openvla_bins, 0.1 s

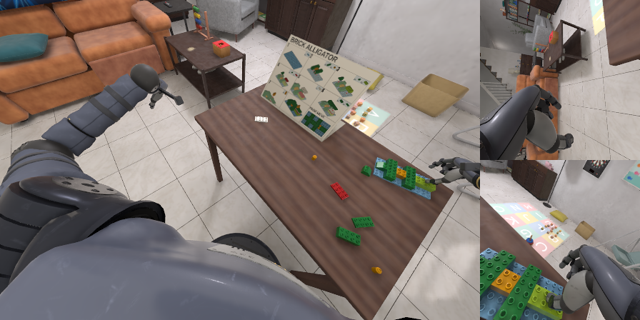R 716 51 598, -6 33 94, 54 -78 31, 34, tips 16 14 124, 15 82 125, 7 44 74, -10 40 66, -22 39 59. L -350 -247 669, -56 35 75, -19 83 -53, 34, tips 15 -13 124, 15 -80 125, 6 -44 74, -10 -40 66, -21 -39 59. Base. Camera 573, 0 -54 -84

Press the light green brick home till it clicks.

128 125 123 128 128 128 98 128 128 128 128 128 128 128 128 128 128 128 128 128 128 128 128 128 128 128 128 128 89 128 128 128 128 128 128 128 128 128 128 128 128 128 128 128 128 128 128
